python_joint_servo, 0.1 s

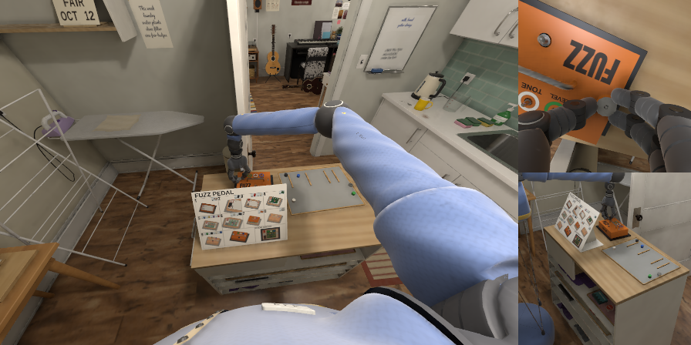R joints 82 13 -104 74 -73 -3 49, 840 16 81, 0 0 -100, -22 97 0, 14, tips 0 -20 175, 15 17 177, -15 16 177. Torso joints 872. Base. Camera 139 -14 868, 68 -9 -73, -13 -99 0
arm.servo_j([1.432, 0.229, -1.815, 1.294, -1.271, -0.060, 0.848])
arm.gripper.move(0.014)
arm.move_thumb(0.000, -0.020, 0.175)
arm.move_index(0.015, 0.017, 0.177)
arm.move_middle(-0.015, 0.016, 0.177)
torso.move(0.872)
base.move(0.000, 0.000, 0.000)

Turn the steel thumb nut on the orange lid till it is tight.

arm.servo_j([1.440, 0.230, -1.830, 1.305, -1.257, -0.059, 0.816])
arm.gripper.move(0.016)
arm.move_thumb(0.000, -0.020, 0.174)
arm.move_index(0.015, 0.019, 0.177)
arm.move_middle(-0.015, 0.017, 0.176)
